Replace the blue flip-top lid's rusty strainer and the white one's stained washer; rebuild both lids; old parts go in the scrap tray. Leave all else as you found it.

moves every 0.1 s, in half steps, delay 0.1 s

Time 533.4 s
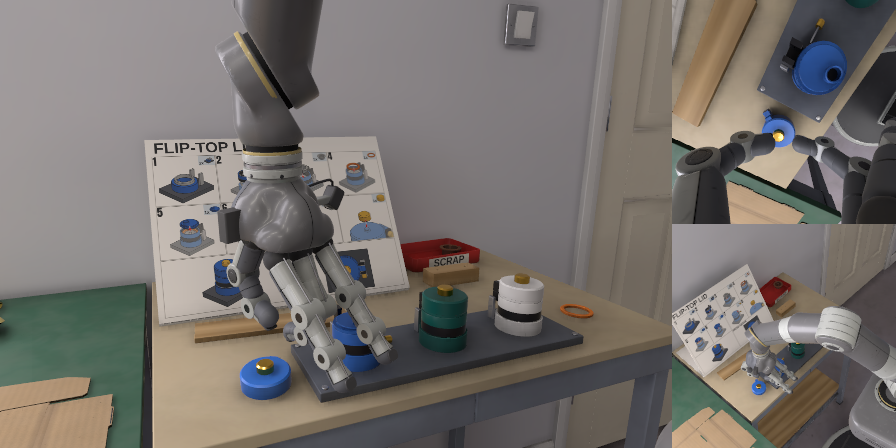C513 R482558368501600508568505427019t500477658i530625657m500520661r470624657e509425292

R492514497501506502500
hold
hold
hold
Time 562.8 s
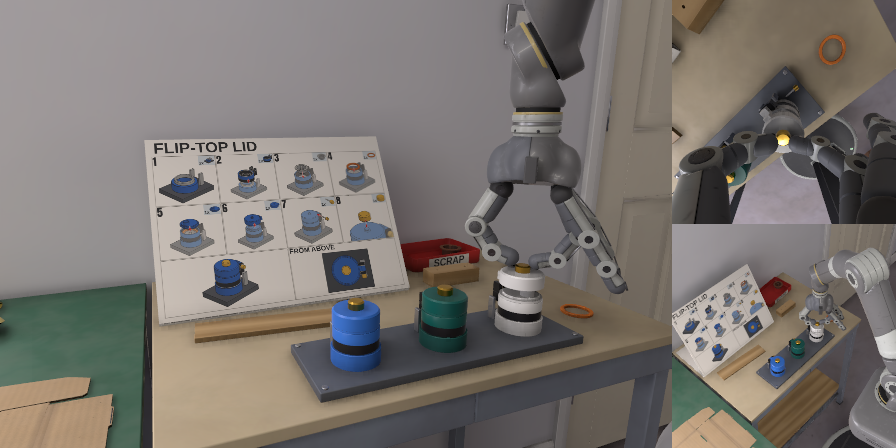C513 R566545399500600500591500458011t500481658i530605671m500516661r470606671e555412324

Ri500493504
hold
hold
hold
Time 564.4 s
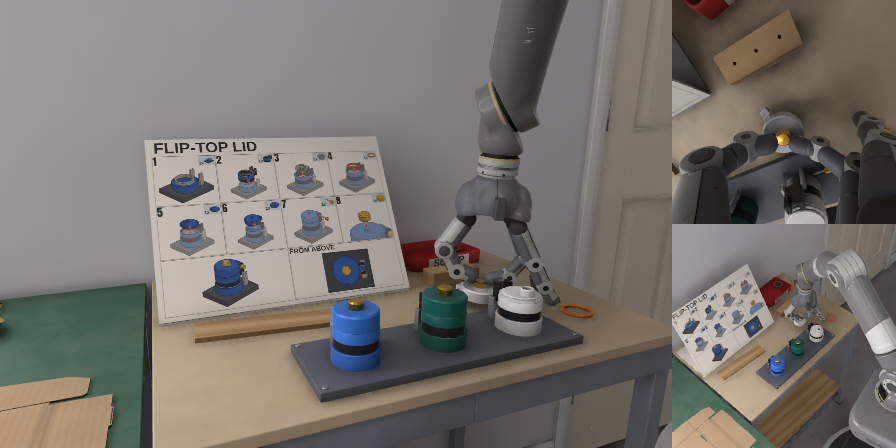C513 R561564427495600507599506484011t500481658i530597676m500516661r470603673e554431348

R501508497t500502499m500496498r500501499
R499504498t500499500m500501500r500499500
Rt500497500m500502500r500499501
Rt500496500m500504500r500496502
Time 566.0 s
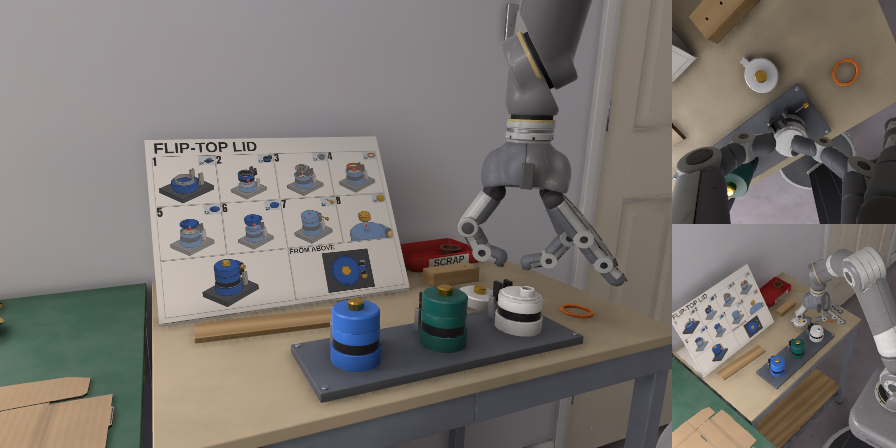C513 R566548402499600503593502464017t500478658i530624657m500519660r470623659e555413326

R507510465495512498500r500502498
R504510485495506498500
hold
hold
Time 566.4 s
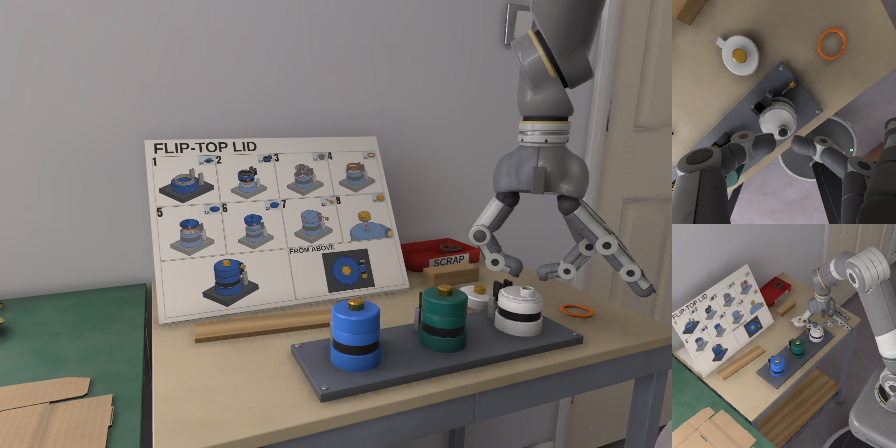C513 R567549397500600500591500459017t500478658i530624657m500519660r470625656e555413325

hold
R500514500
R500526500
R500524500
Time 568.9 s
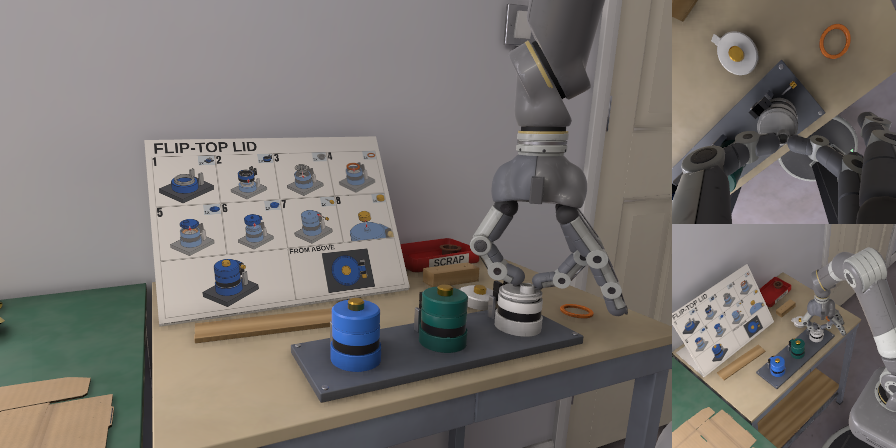C513 R567552397500600500591500459009t500482659i530601674m500515662r470600674e554414327

R500494500r500497501
R500490500i500496502r500496501
R502484499
R500478500
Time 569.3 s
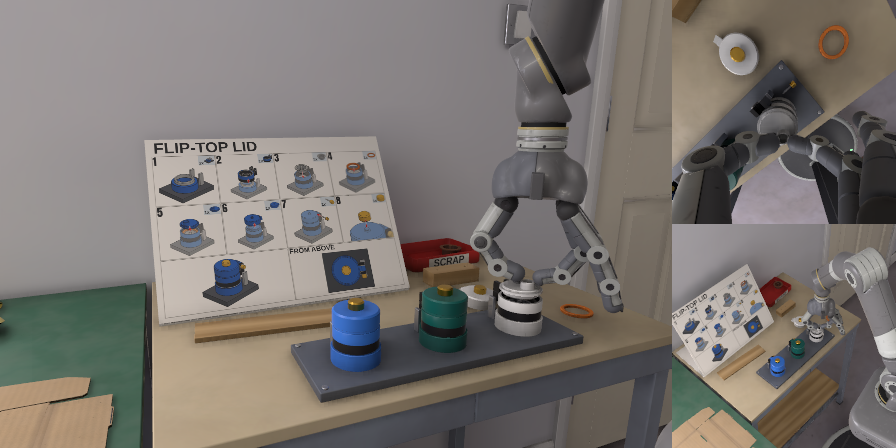C513 R567550397500600500591500459009t500482659i530596676m500515662r470595676e555413325

R500476500
R500484500
hold
hold
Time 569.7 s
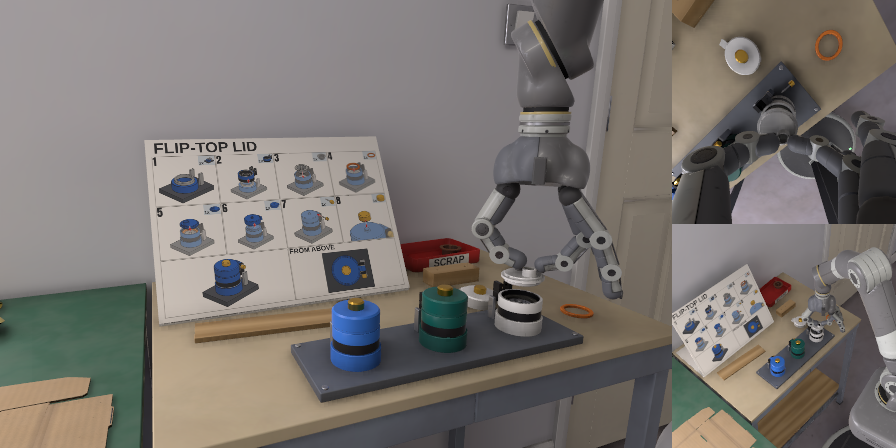C513 R567546397500600500591500459009t500482659i530595676m500515662r470594676e555412323

R504496507t500519486i500499500m500469477
R512492519t500518487m500471479
R524500539t500517489m500473481
R536514558t500516489m500474482
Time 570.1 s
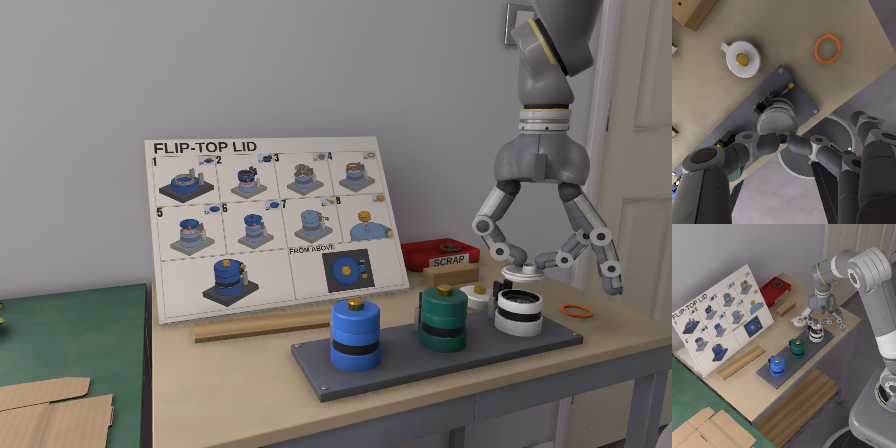C513 R569545400500600500591500459009t500482659i530594676m500515662r470594676e555414326

R542524571t500515490m500475483
R545532576
R547538575t500514490m500476484
R546542573
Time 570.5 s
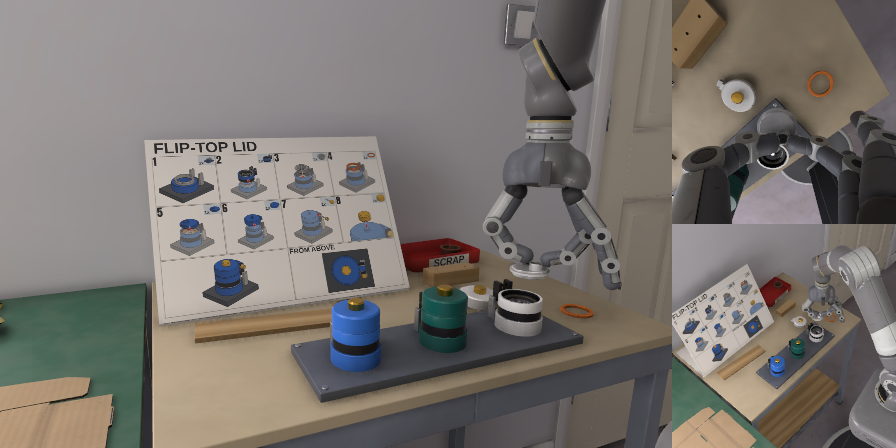C513 R578551415500600499591499459009t500482659i530594676m500514662r470594676e557424342

R543544572m500477485
R538546566
R529544548
R519536529503502501500
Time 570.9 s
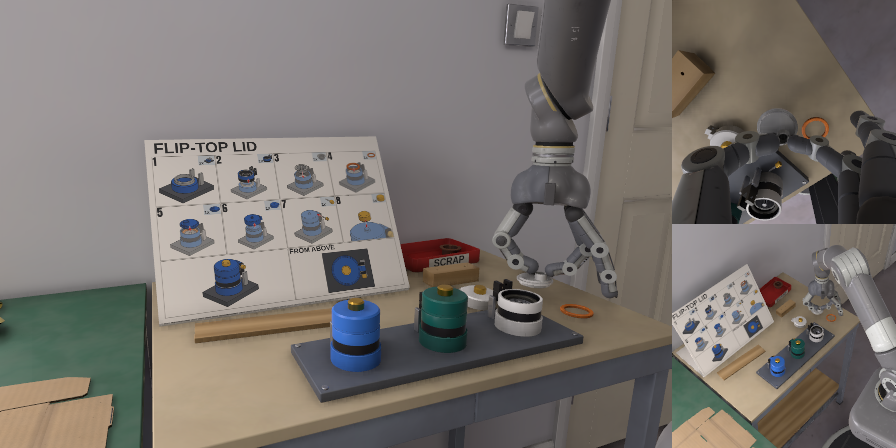C513 R587561430500600499591499459009t500482659i530594676m500514662r470594676e561437355

R509524513
R502514504t500510493m500482489
R498506501t500504498m500494497
Rt500499500m500501500
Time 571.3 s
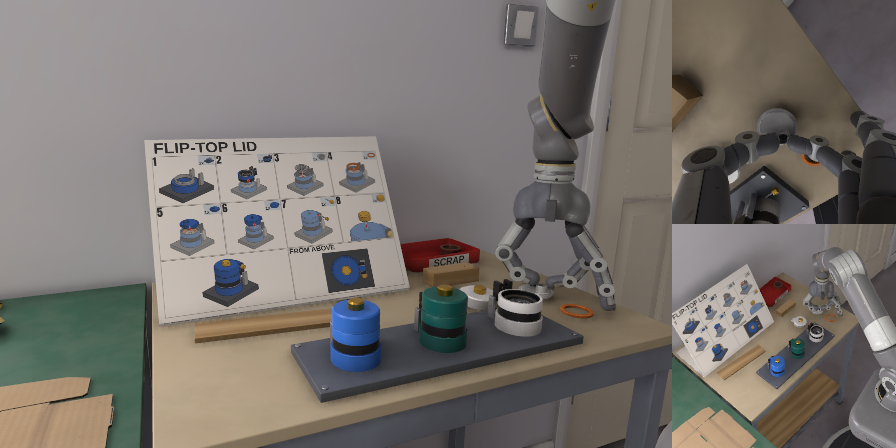C513 R589566433500600500591500458009t500482659i530594676m500514662r470594676e562440357

R500502500t500498500m500502500
Rt500496500m500504500
Rt500495500i500507497m500506500r500507497
Rt500497499i500518490m500504499r500515492
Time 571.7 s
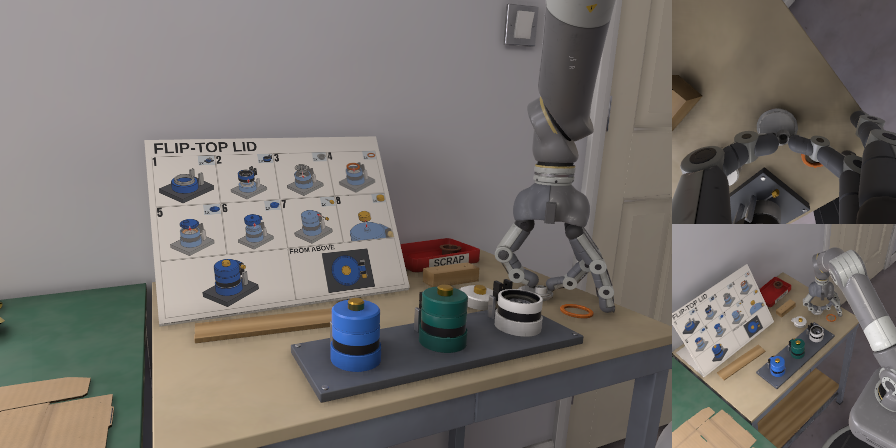C513 R589567433500600500591500458014t500480659i530594676m500517662r470594676e562440357

Rt500499499i500520489m500502499r500521488
R499498498i500518488m500500499r500517490
R498494496i500513490r500512492
R496486496500498500500t500501500i500505495r500510493
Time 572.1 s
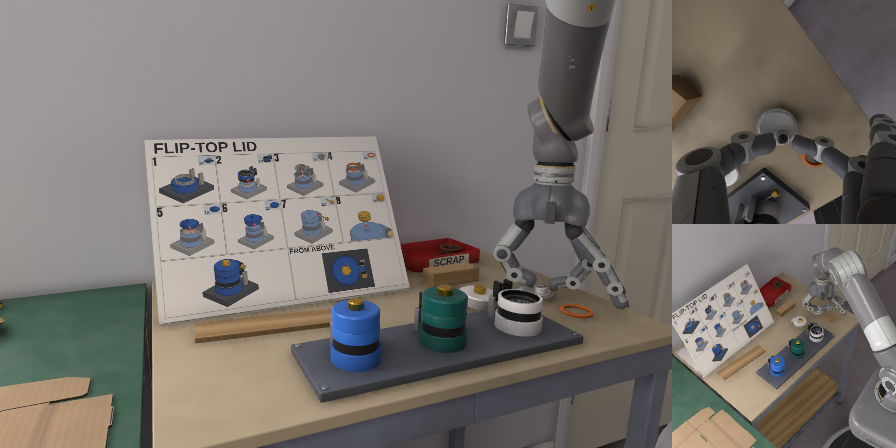C513 R589566433500600500591500458018t500478658i530617664m500520661r470615664e562439357

R491478487i500504497r500508494
R484472477500498500500t500496500m500504500
R477464467500496500500t500487501i500505496m500512500
R471462456t500483505i500505496m500520508
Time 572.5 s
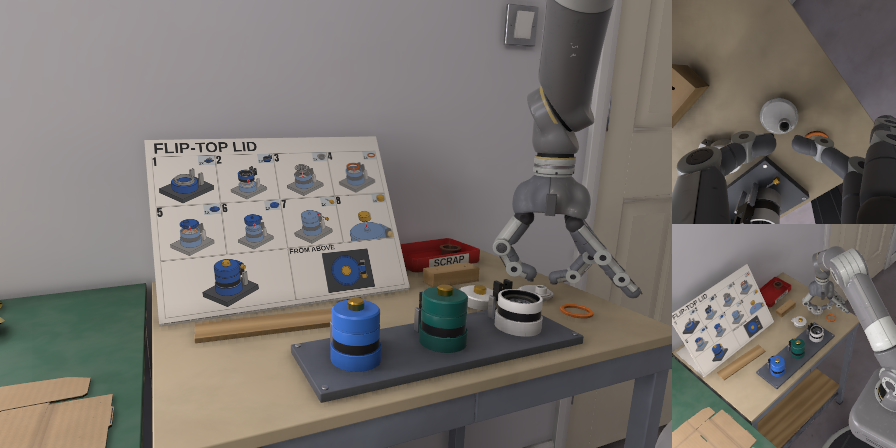C513 R586561429500600500592500460021t500477658i530619662m500521660r470624658e560433351

R469462451500496500500t500482511i500505495m500519512
R466466450t500487510r500502498
R463468449497496499500i500504496m500505504
R462472447497496499500i500503497e494462452
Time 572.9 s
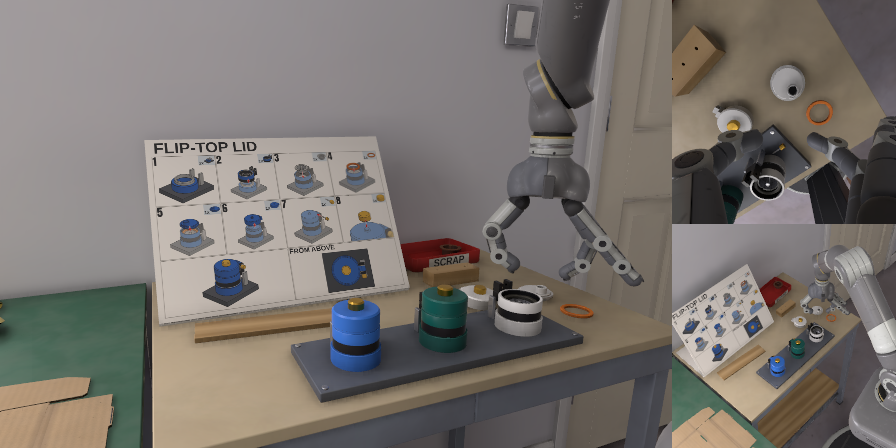C513 R579553418500600501593501462061t500458668i530620661m500542672r470623658e557423341

R461478445498496501500i500503497
R463484445498496501500
R465494448i500503497
R469504455500496500500t500500499i500503497
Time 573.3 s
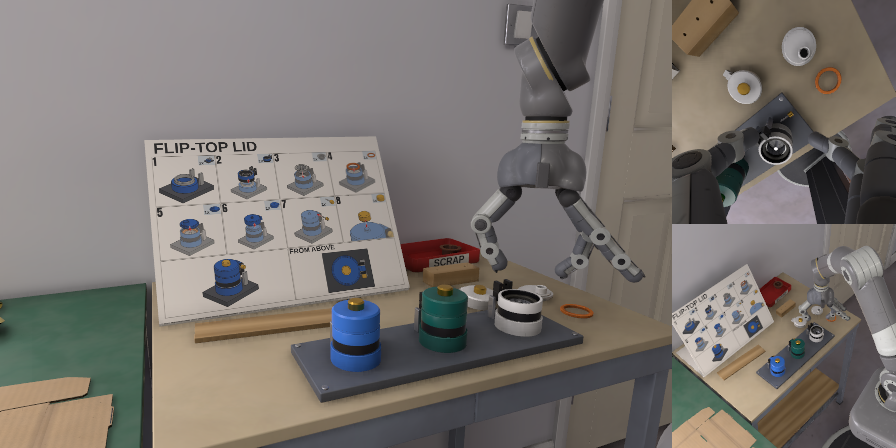C513 R570549406500600500594500465064t500455670i530619662m500542672r470623659e556416330

R477518467i500503497
R485526479i500503497
R493524490497498499500
R498518496
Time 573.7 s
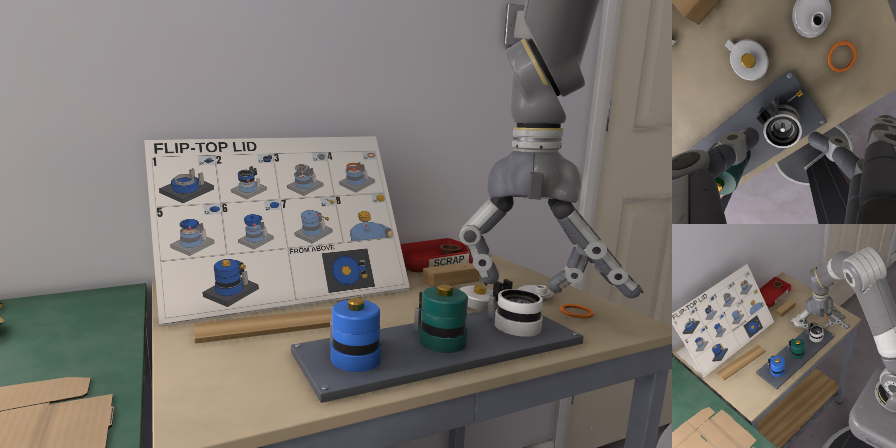C513 R566553400500600500594500467063t500456669i530616664m500542672r470623659e554416329

R500510500500500500500
R500502500i500506495
hold
hold
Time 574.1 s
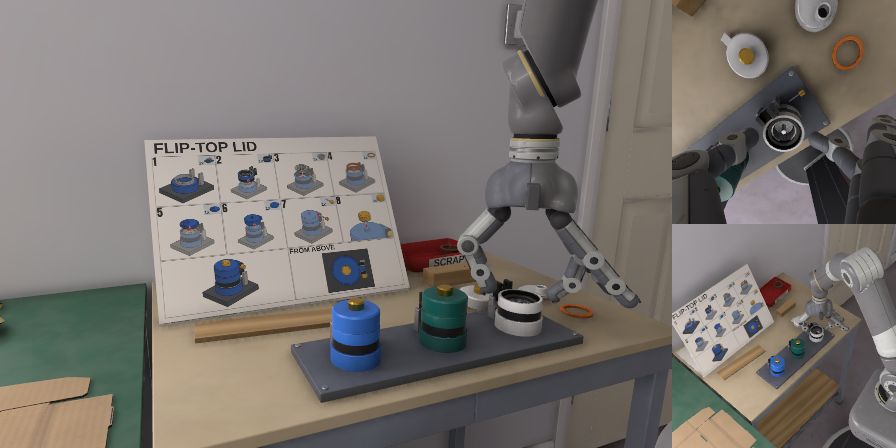C513 R566555399500600500594500467063t500456669i530617664m500542672r470623659e554416330

R500508500i500505496
R502516499i500505496
R502522499i500505496
R500524500i500504496
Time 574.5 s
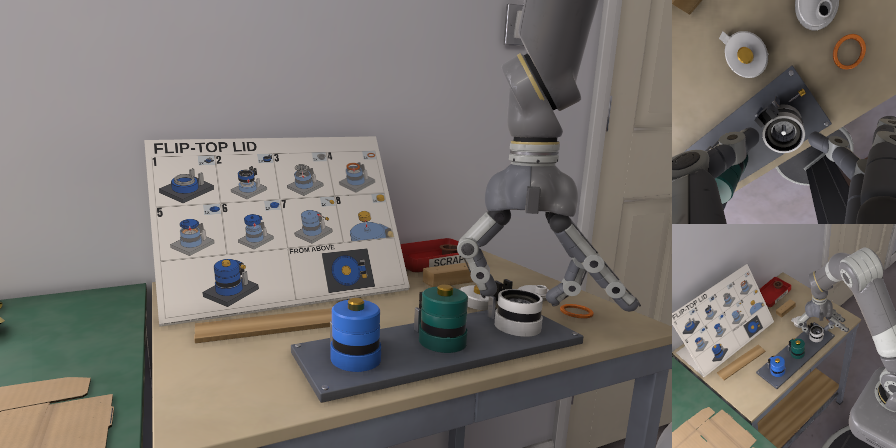C513 R566557399500600500594500467063t500456669i530621660m500542672r470623659e554417332

R500518500
R500510500
R500504500
hold
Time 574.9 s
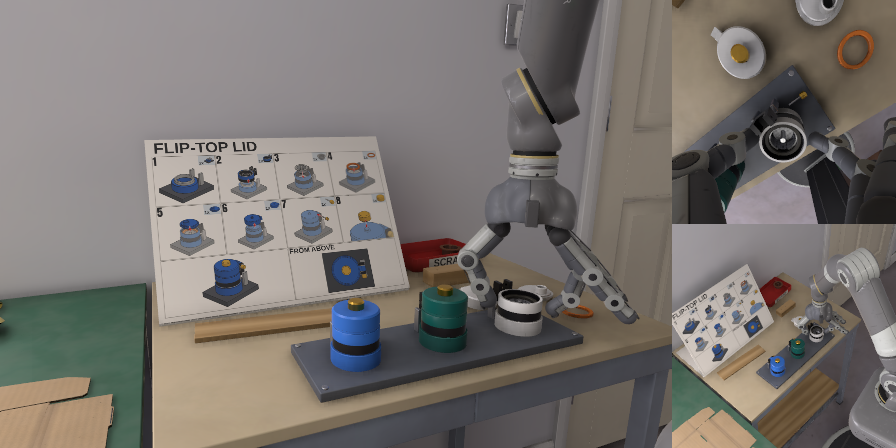C513 R566560399500600500594500467063t500456669i530624657m500542672r470623659e553419333

hold
Rt500502498m500496494r500502498
Rt500505492m500495492
Rm500495492
Rt500503494m500496493
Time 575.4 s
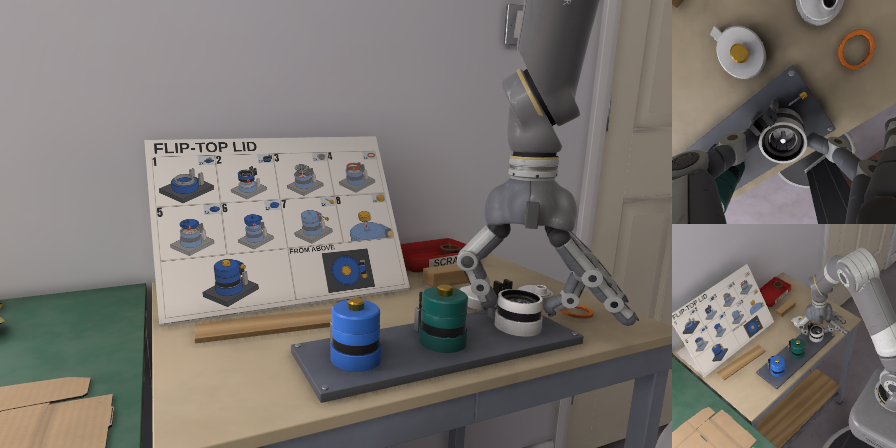C513 R566560399500600500594500467056t500459665i530624657m500538666r470622659e553419333

R500500500t500503502i500499501m500494499r500502498
Rt500512502i500495505m500480496r500499501
Rt500522498i500493506m500468489r500496504
Rt500526494i500493506m500465485r500492506
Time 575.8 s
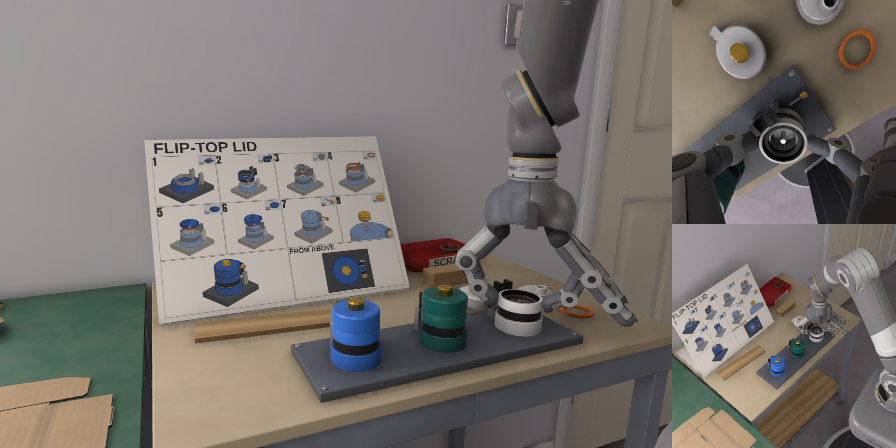C513 R566560399500600500594500467051t500460665i530622659m500535664r470621661e553419333

Rt500526491i500492506m500465481r500491507
R500496500t500525487i500492506m500465480r500492506
R500488500i500492506r500492505
R500482500i500492505m500465481
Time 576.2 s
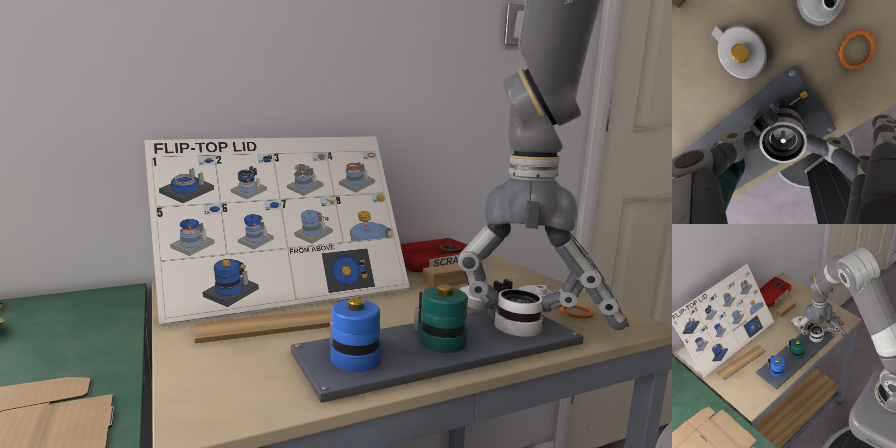C513 R566560399499600500594501467050t500462666i530613667m500535664r470611668e554418333

R500472500t500525488i500492505r500495503
R500458500m500465480r500493504
R499462498i500494503m500466482r500493504
R500484500
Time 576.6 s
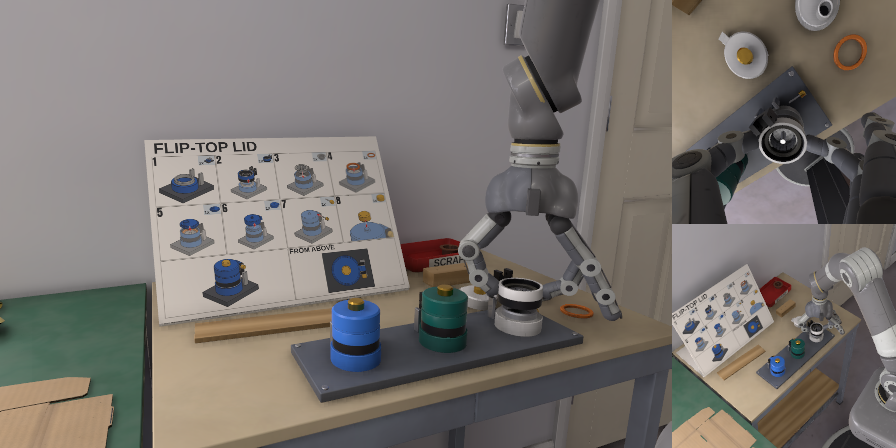C513 R566554399500600501594500467050t500461665i530604672m500534662r470603673e554415329

Ri500496502r500497501
Ri500495502r500498501
R500500500t500525490r500497501
R500498500
R491488496i500497501m500467483r500497501
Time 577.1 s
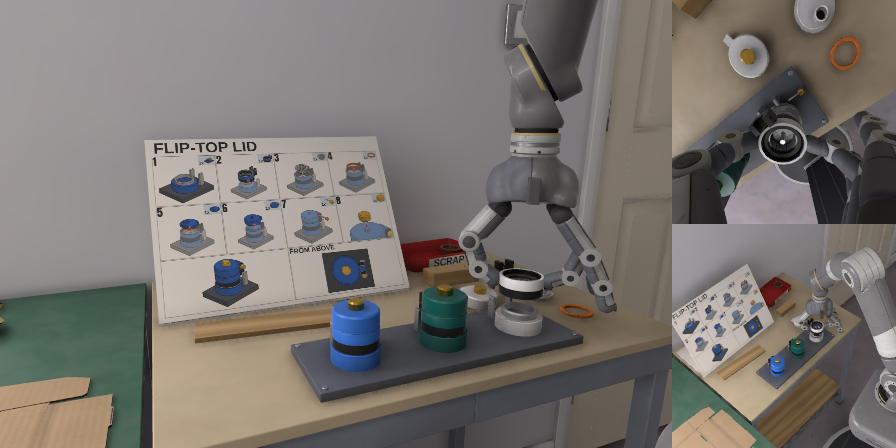C513 R566553399500600500594500467050t500461665i530597675m500534662r470597675e554415329

R475478490
R447468480
R422464470
R406468464500498500500
